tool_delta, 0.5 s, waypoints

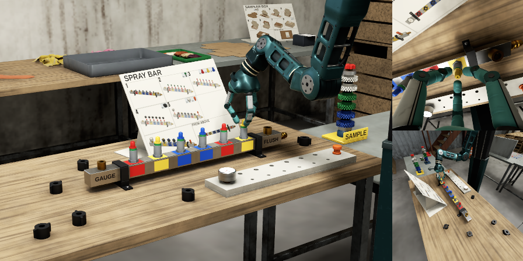R 152 525 1904, 0 100 0, 97 0 -24, 25, tips 0 -21 152, 18 10 152, -18 11 152. Base. Camera 647, 0 28 96, 100 0 0

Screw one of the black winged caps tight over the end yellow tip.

R530532455500500517522t500489500i510505500m491505500 B500500500
